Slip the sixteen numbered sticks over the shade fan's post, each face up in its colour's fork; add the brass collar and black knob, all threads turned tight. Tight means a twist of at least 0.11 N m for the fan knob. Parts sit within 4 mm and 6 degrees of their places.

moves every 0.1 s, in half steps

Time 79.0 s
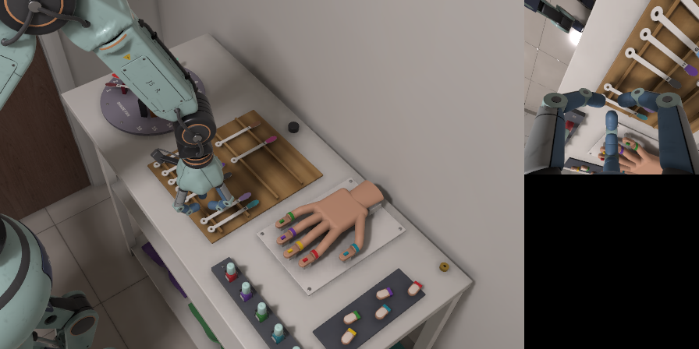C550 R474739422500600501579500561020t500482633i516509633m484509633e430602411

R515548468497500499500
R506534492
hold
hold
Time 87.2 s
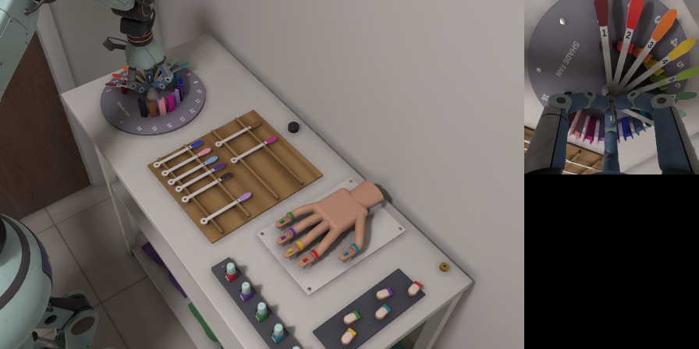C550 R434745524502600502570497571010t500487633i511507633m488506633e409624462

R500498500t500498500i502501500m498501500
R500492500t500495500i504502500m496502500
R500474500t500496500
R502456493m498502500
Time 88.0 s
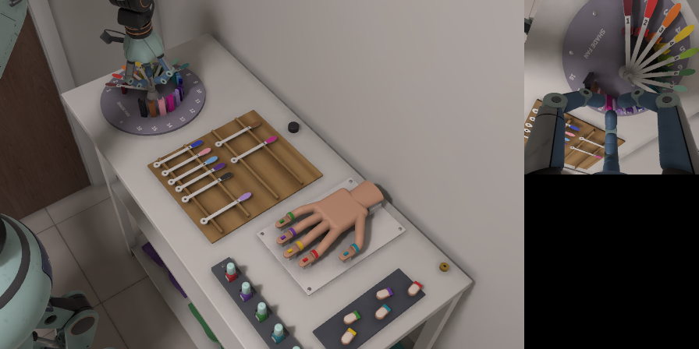C550 R437733511502600502570498571019t500482633i515509633m485508633e409611451

R531508381
R530510379496500501500
R530510379
R532510378498498501500
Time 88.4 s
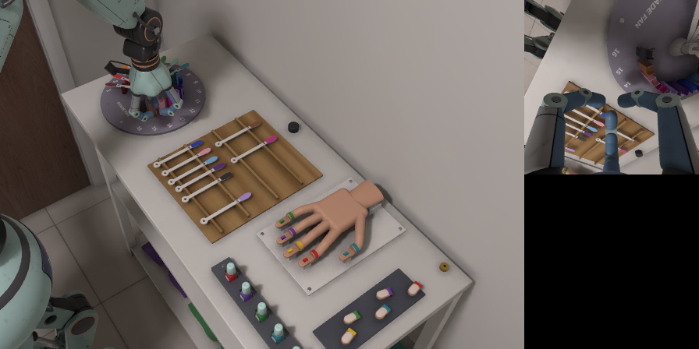C550 R443735485501600501570499572019t500482633i515509633m485509633e413604439

R530510379498498501500
R531512381
R529522388
R524534400498500501500
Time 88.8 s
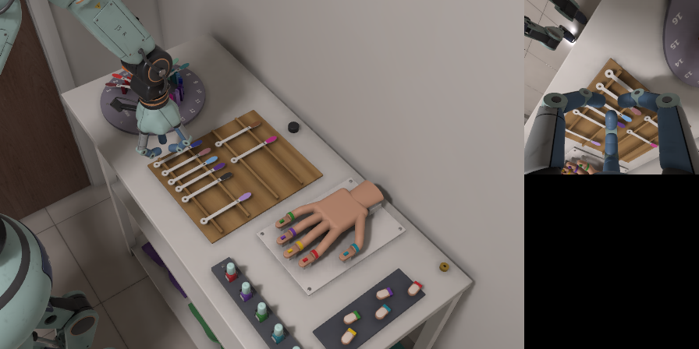C550 R450738459500600501569499572019t500482633i515509633m485509633e417600428

R517544436
R508546472
R503530495
R500510500
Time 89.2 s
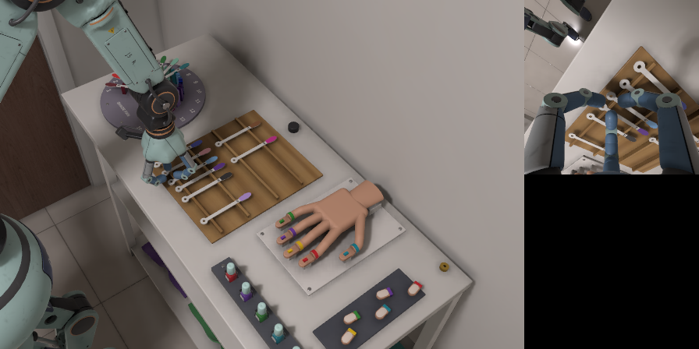C550 R452746451500600501569500572019t500482633i515509633m485509633e423604428

hold
hold
R502512499500502500500
R504522499500504500500
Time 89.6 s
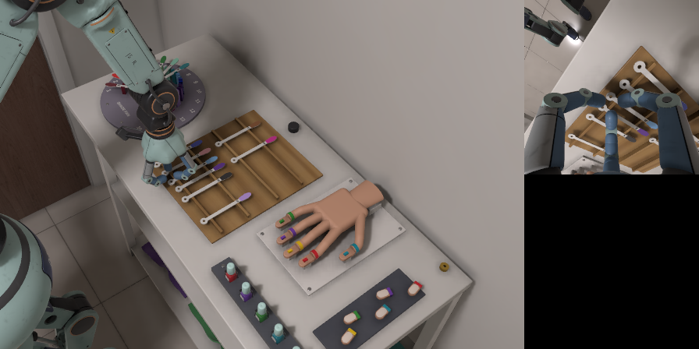C550 R452747450500600501569500572019t500482633i515509633m485509633e424604429

R502526499
R502524499
R500514500
R500504500
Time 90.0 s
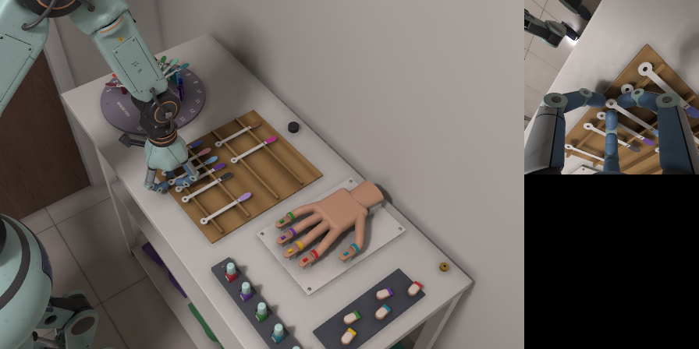C550 R452752450500600500570500571019t500482633i515509633m485508633e427608430

hold
hold
Rt500505500i496497500m505498500
hold
Rt500505500i496497500m505498500
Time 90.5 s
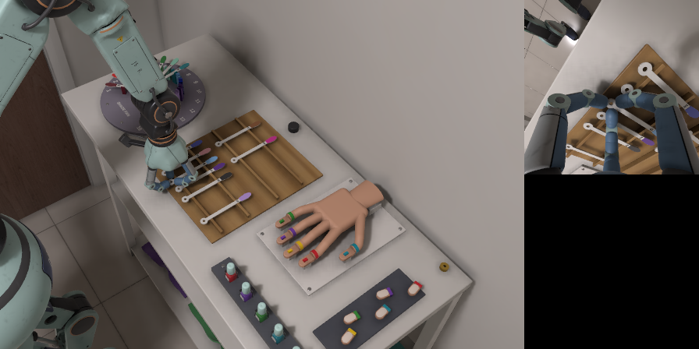C550 R452752450500600501570500571011t500486633i512507633m488507633e427608431

Rt500505500i495497500m505497500
Rt500505500i495498500m504497500
Rt500501498i498499498m502499498
Rt500503496i495498496m504497496
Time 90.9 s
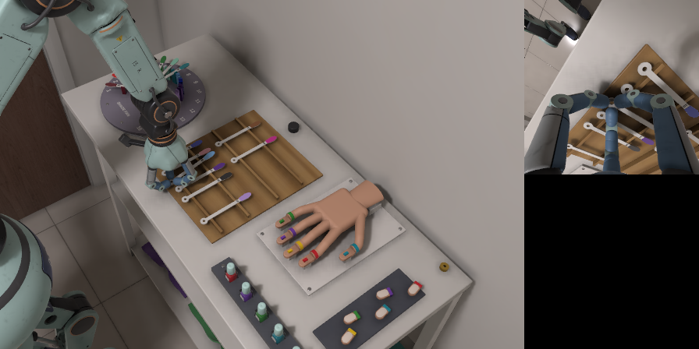C550 R452751450500600501570500571009t500487634i511506634m489506634e427608430

hold
R501486502i496498497m504498497
R501458502t500503498
R494430519500502500500
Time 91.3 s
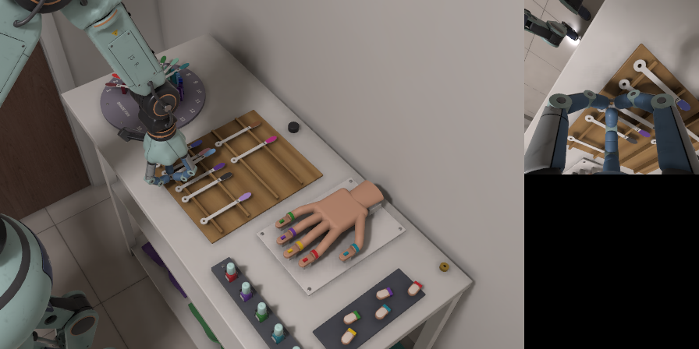C550 R452746451500600501570499571009t500487633i511506633m489506633e424605429

R484412549500506500500
R477424585498508501500
R472460614498510501500
R467488633501512502500
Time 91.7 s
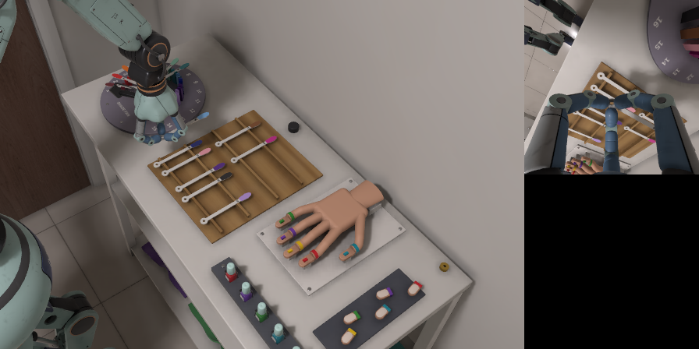C550 R447733471500600499575500566009t500487633i511506633m489506633e414599430

R465498638501512502500
R464500636503512501500
R465502633502512499500
R465502633502512499500
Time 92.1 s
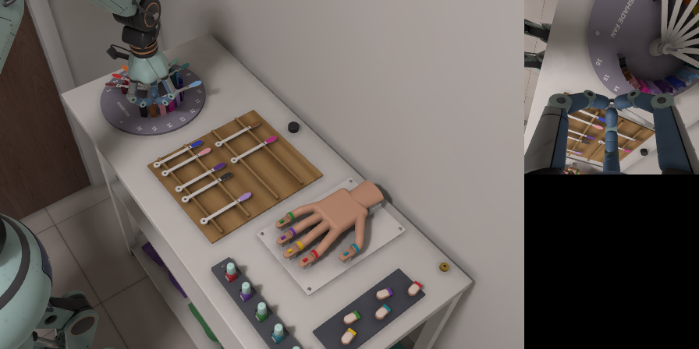C550 R440733500500600499581500559009t500487633i511506633m489506633e411607444

R465500633503510501500
R470500615503508501500
R477500585
R486500553
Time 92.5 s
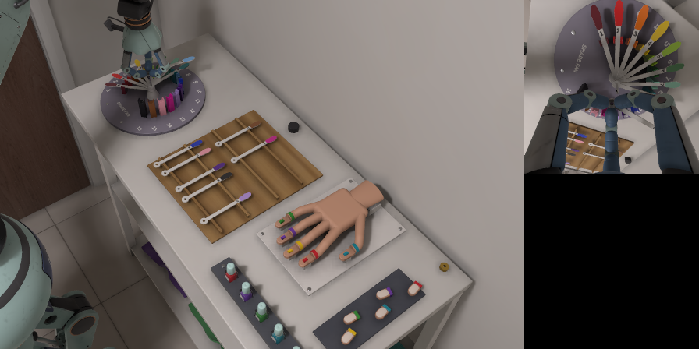C550 R434733521500600499584500555009t500487633i511506633m489506633e408617457

R495500523
hold
hold
hold
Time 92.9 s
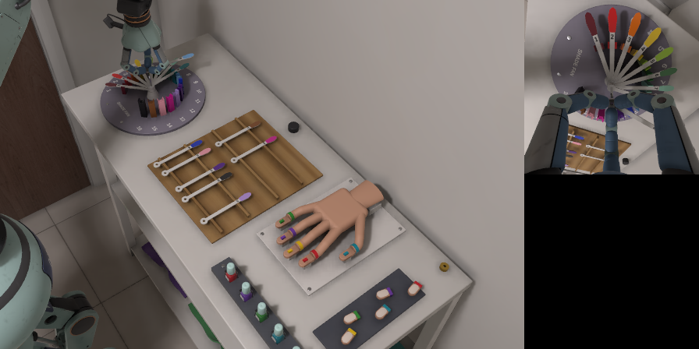C550 R433733524500600500583500555009t500487633i511506633m489506633e407618458

R500504500500502500500
R502508499501506502500
R502510499501506502500
R502512499500504500500m505499496
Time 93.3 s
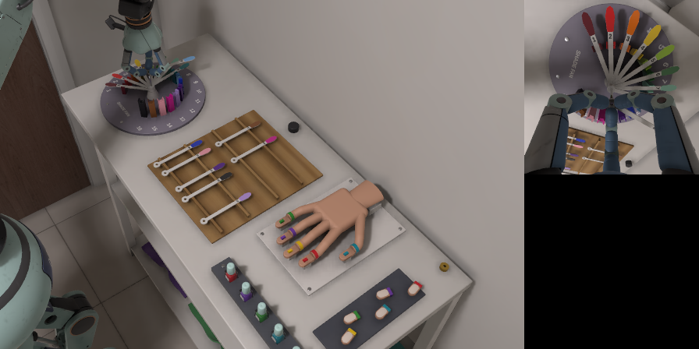C550 R434734524499600500585500552009t500487633i511506633m489506633e408619459

R500512500
R500510500
R500510500
R500510500
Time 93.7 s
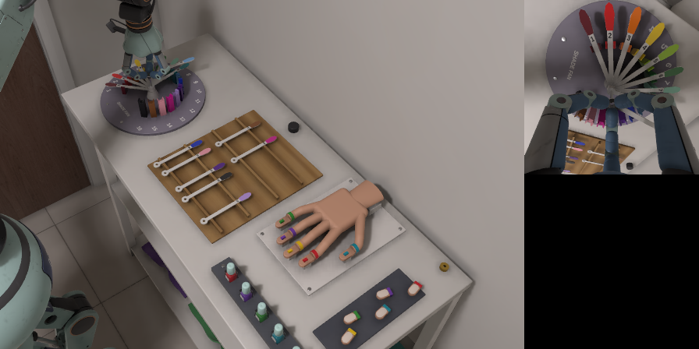C550 R434737523499600500585500552010t500487633i512506633m490507632e408620459

R500510500
R500510500
R500512500
R500512500
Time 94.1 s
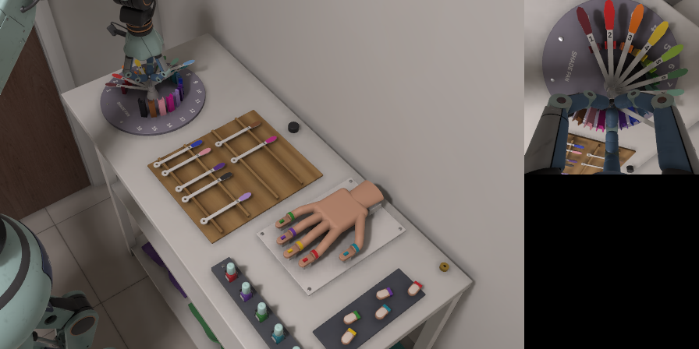C550 R434739523499600500585500552010t500487633i512506633m490507632e409622460

R500510500
R500510500
R500510500
R500510500i495497496m504498498
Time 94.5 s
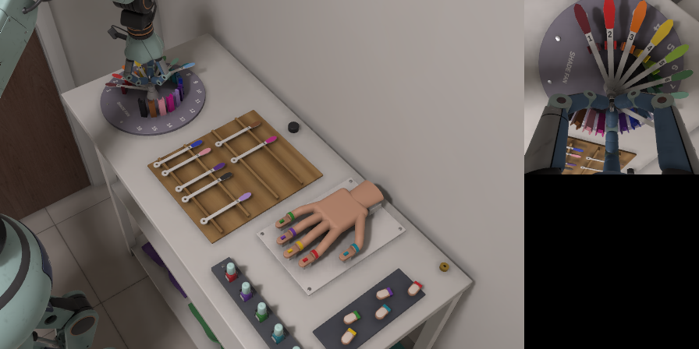C550 R434741523499600500585500552010t500487633i512506633m490507632e409623461

R500510500
hold
hold
hold
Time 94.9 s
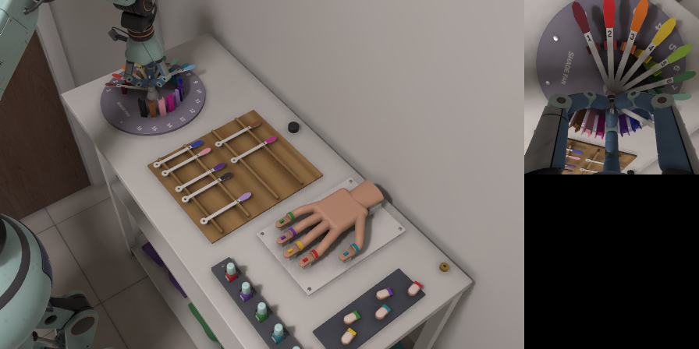C550 R434742523499600500585500552010t500487633i512506633m489507633e409623461

R500504500497504503500
R500510500496506506500
R500512500
R500510500
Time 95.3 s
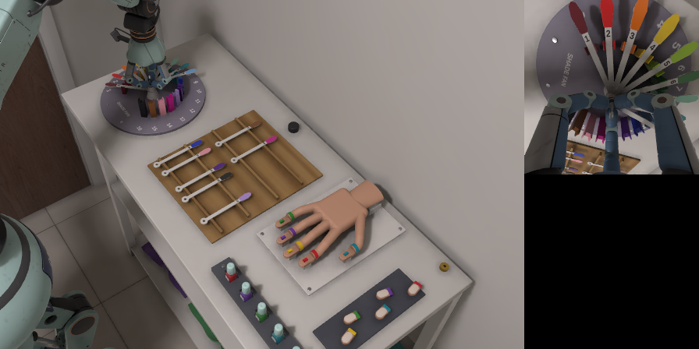C550 R434744523497600498587503550010t500487633i512506633m489507633e410626462

R500506500
hold
hold
hold
Rt500501499i497499498m502499499
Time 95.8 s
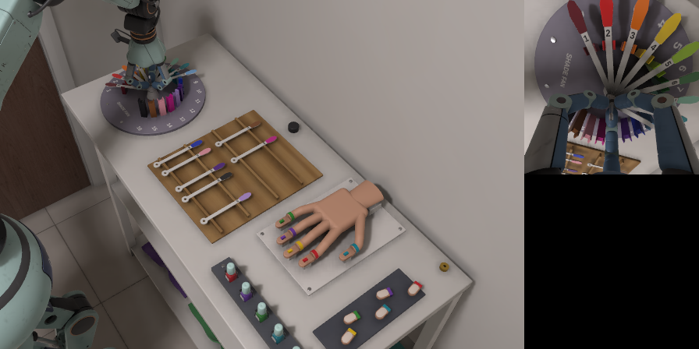C550 R434745523497600498587503550010t500487633i512506633m489507633e410626463

R500498500t500499500i499500500m501500500
R500496500t500498500i502501500m498501500
R500492500t500495500i504502500m496502500
R499478498t500495500i505503500m495503500
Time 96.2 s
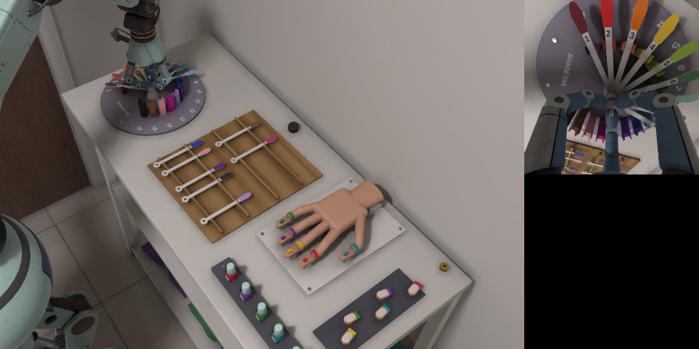C550 R434744523497600498587503550015t500484633i514508633m487508633e410626462

R500458494
R506446467500498500500
R510446434500494500500
R515470403502488499500
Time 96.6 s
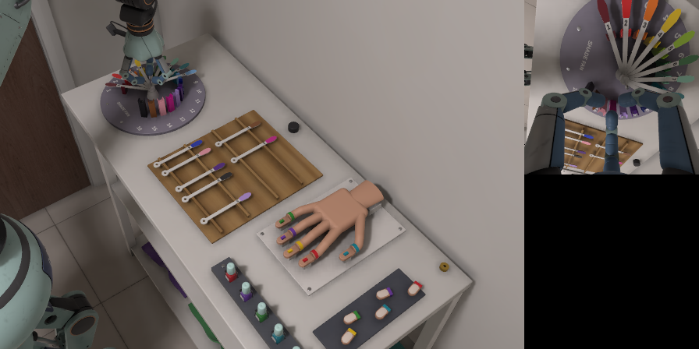C550 R435733514497600499585503552021t500481633i517509633m484509633e409616455

R517498385501484497500
R518510381499480498500
R518512381499478498500
R519514378499478498500
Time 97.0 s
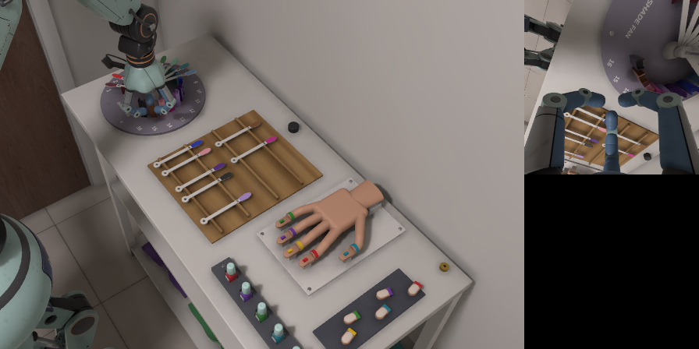C550 R439735488499600500576501565021t500481633i517509633m484509633e411605442

R518514381499482498500
R515524386499484498500
R514536401499488498500
R509544438
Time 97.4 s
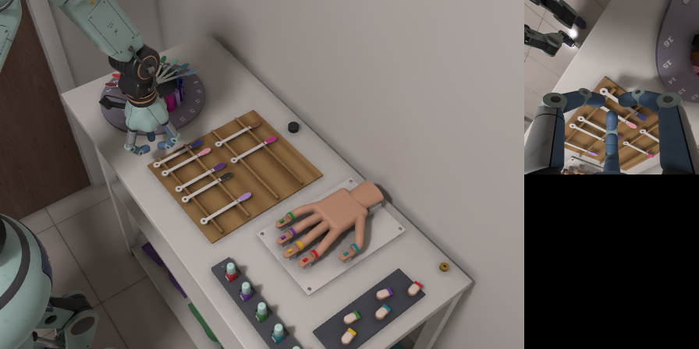C550 R442741465500600501569499572021t500481633i517509633m484509633e415601433

R504546473
R502530493
hold
R500500500
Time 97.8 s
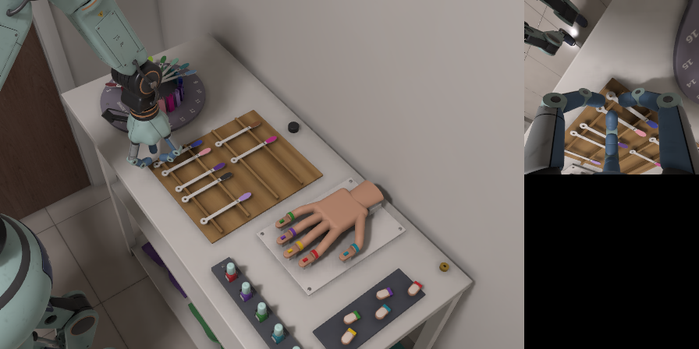C550 R443746463500600500569500572021t500481633i517509633m484509633e418604435

hold
R501502502
R501512502500498500500
R502522499
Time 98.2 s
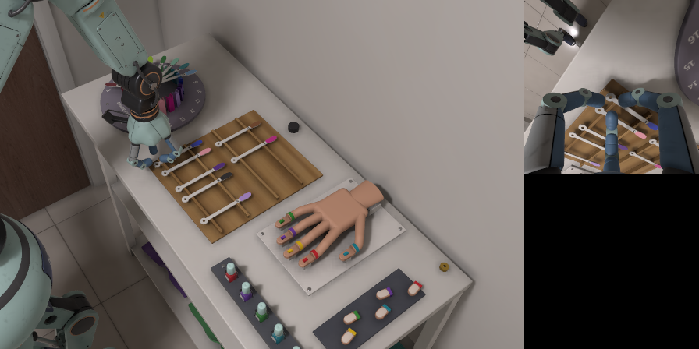C550 R443748463500600500569500573021t500481633i517509633m484509633e419605436

R502526499500498500500
R502524499
R500514500
R500504500
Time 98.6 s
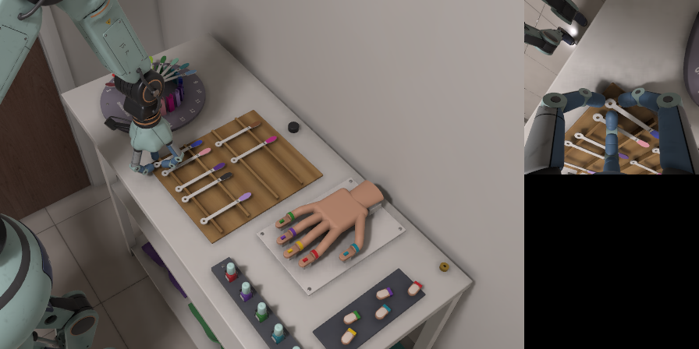C550 R443752463500600500568500573021t500481633i517509633m484509633e421608438

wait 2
Rt500506500i495497500m504497500
hold
Ri495497500m504497500
R500502500t500505500i495497500m505497500
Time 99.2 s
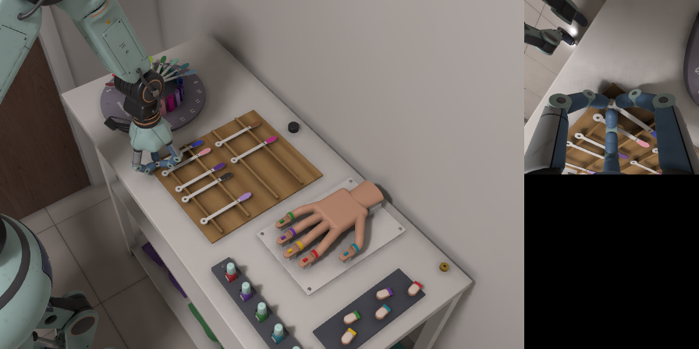C550 R443752463500600500568500573011t500487633i512507633m488507633e421608438

Rt500504500i495497500m505497500
Rt500500499i498499499m501500499
Rt500502497i496498496m504498497
R500502500t500503496i495498495m504498496
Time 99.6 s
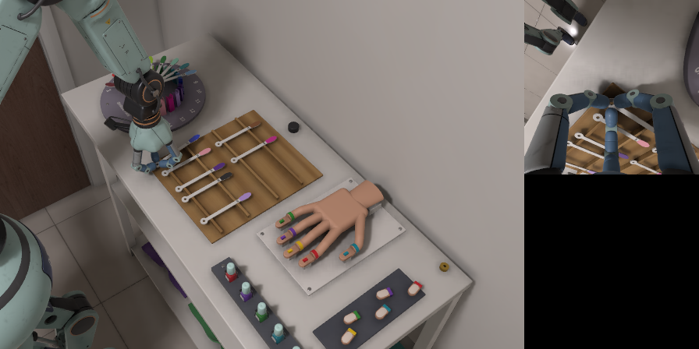C550 R443752463500600501568500573009t500487633i511506634m489506633e421608438

R500484500i495498496
R501456502
R496430520500508500500t500503498i496498497
R491414551500520500500
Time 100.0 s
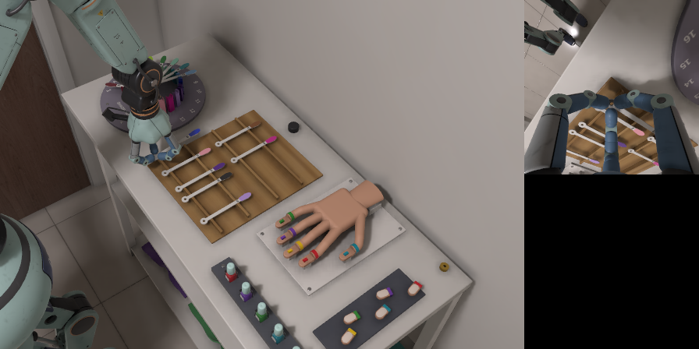C550 R443743465500600501570500572009t500487633i511506633m488506633e417603434

R487424588500528500500
R481460617499536503500
R479488635501540502500
R479498642500542500500
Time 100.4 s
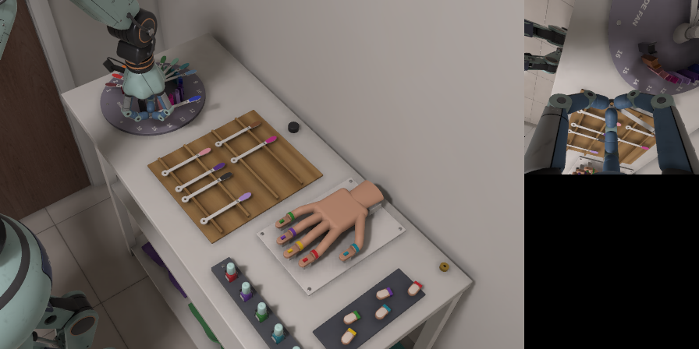C550 R439733488500600500586500552009t500487633i511506633m488506633e410603440

R477500636500538500500
R478500633503534501500
R482500619503526501500
R487502590502514499500
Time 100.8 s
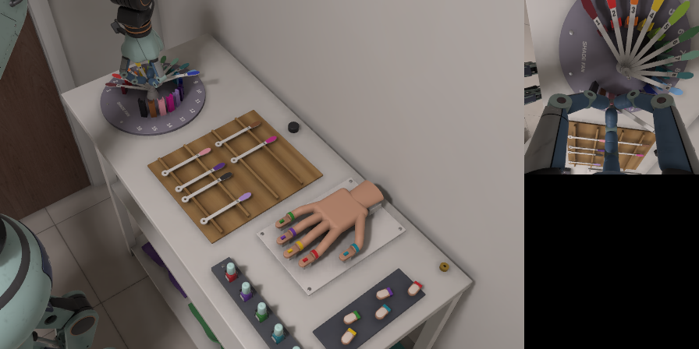C550 R435733516500600499596500529009t500487633i511506633m488506633e408615455

R491502556
R495500523
hold
R501500497503500501500
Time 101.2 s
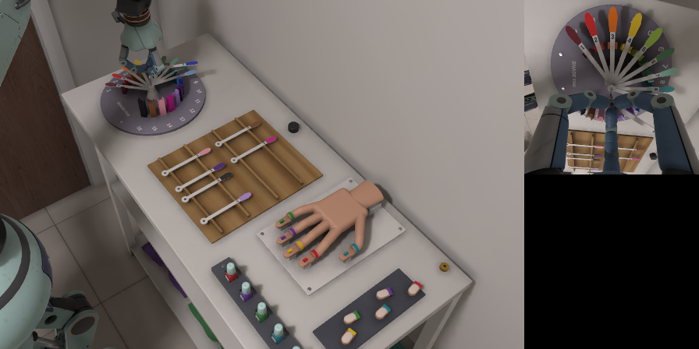C550 R433733524500600500596500527009t500487633i511506633m488506633e407618459

hold
hold
R500504500499502503500
R503508501498502507500
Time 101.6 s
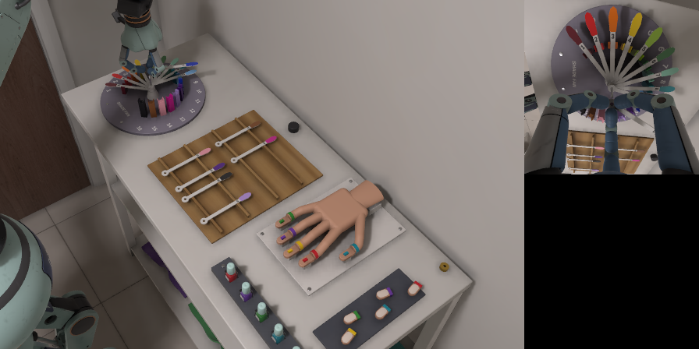C550 R433733523500600500596500527009t500487633i511506633m488506633e408619458

R503512501499502509500
R500512500
R500512500
R500512500
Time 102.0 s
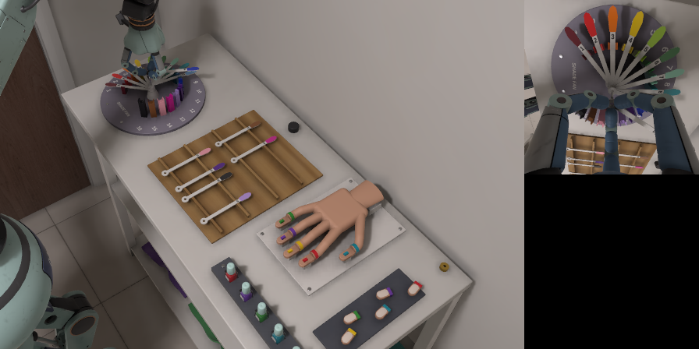C550 R434736524495600499597505525009t500487633i511506633m488506633e409621459

R500512500
R500512500
R500512500
R500510500
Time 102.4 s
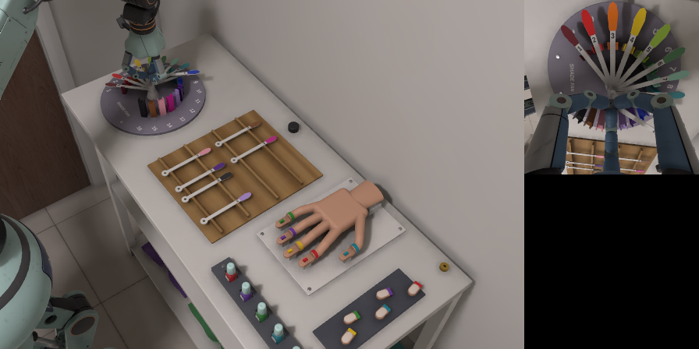C550 R434738523495600499597505525009t500487633i511506633m488506633e410622460

R500510500
R500512500
R500512500
R500512500
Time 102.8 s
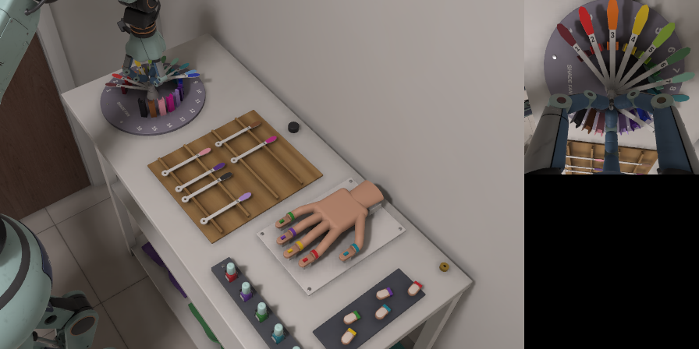C550 R434741524495600499597505525009t500487633i511506633m488506633e410624461

R500510500
R500506500
hold
hold
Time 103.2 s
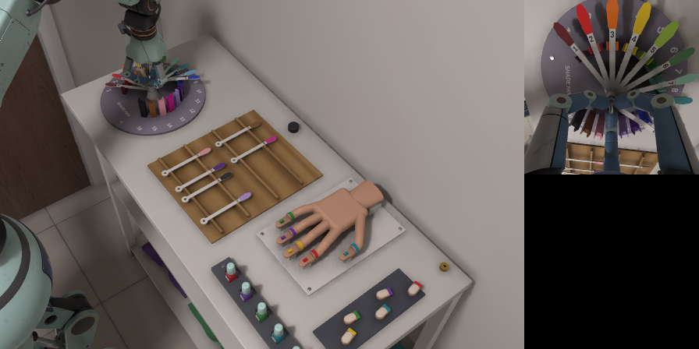C550 R434742524495600499597505525009t500487633i511506633m488506633e410624461

R500504500500498500500
R500508500
R500510500
R500510500
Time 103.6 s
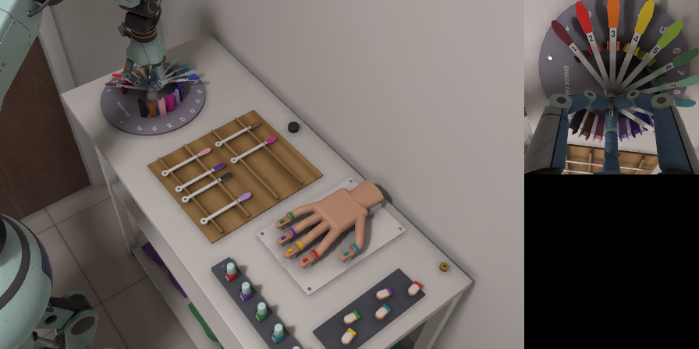C550 R433744523495600499596505526009t500487633i511506633m488506633e410625462

hold
R500502500
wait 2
Rt500501499i498499499m503499498
Rt500501500i499500500m501500500
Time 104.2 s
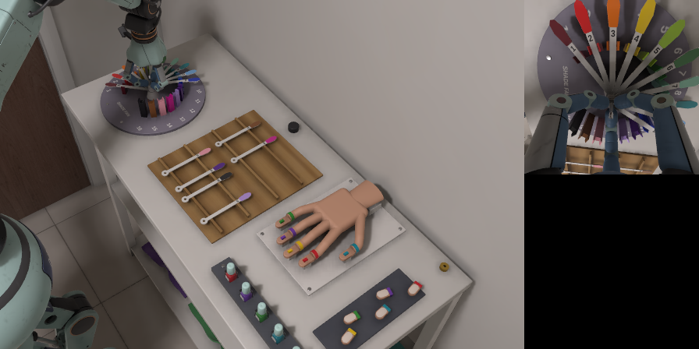C550 R433744523495600499596505526010t500487633i511506633m488506633e411626462

R500496500t500498500i502501500m498501500
R500492500t500495500i504502500m496502500
R499474498t500494500i505503500m495503500
R503456491500498500500
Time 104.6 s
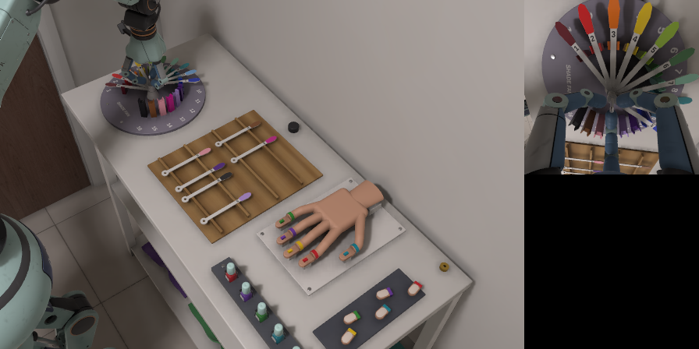C550 R434740523495600500596505526018t500482633i515508633m485508633e410624461

R512446460500496500500m498501500
R523452423500492500500
R532474393501484497500
R536498379501476497500
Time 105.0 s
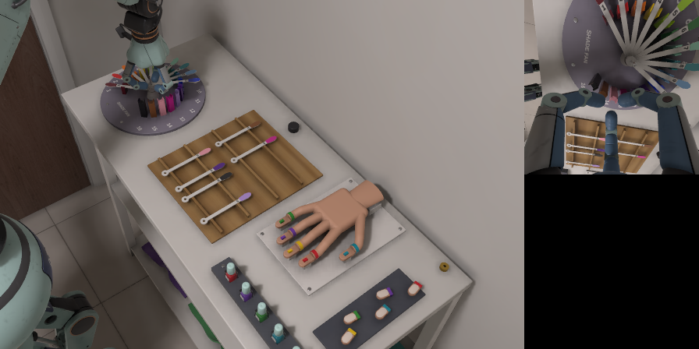C550 R439733505496600500594503535021t500481633i516509633m484509633e411612451

R537508374499470498500
R537510374499468498500
R536510373499468496500
R536510373499468496500
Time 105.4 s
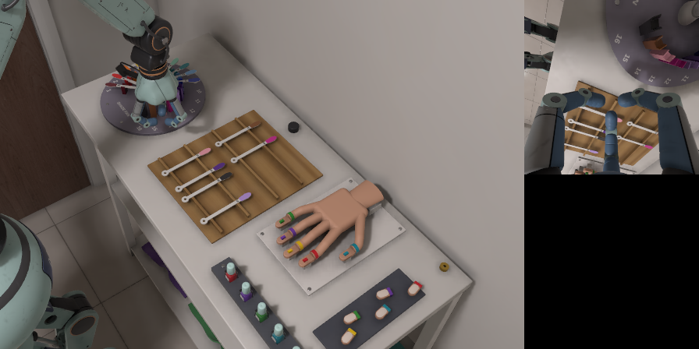C550 R447735478498600501583501556021t500481633i516509633m484509633e415604438

R537510374499468496500
R538512376499470496500
R536520383499478496500
R532532393497484499500
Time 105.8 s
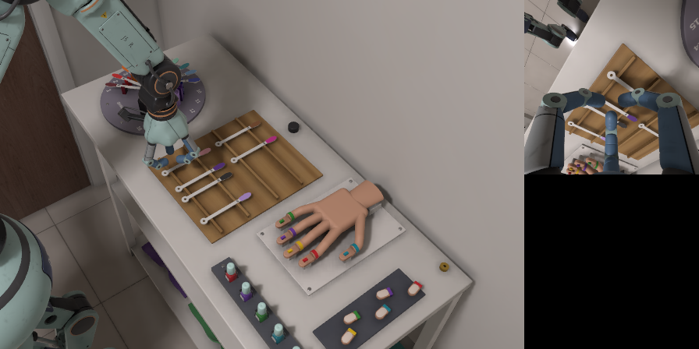C550 R455738452500600501571499571021t500481633i516509633m484509633e419600426

R521544430
R511550469
R504532492
hold
